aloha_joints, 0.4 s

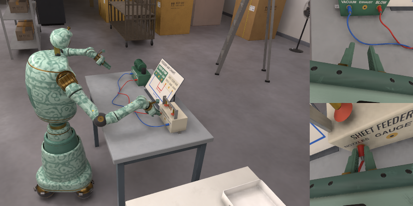R joints 34 45 -6 85 -151 70 -2, 629 -471 61, 74 4 -67, -18 -95 -26, 15. L joints 58 69 -51 115 -128 55 -1, 558 281 137, 66 -38 -65, -50 -86 0, 32. Torso joints 302. Base. Camera -230 -1730 1072, 47 72 -52, 85 -52 5
[1.010, 1.209, -0.891, 2.011, -2.228, 0.964, -0.011, 0.29, 0.589, 0.792, -0.103, 1.479, -2.633, 1.220, -0.042, 0.13, 0.302, 0.000, 0.000, 0.000]

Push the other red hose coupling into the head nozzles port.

[1.013, 1.200, -0.894, 2.001, -2.227, 0.967, -0.017, 0.29, 0.614, 0.774, -0.111, 1.444, -2.638, 1.193, -0.050, 0.00, 0.302, 0.000, 0.000, 0.000]
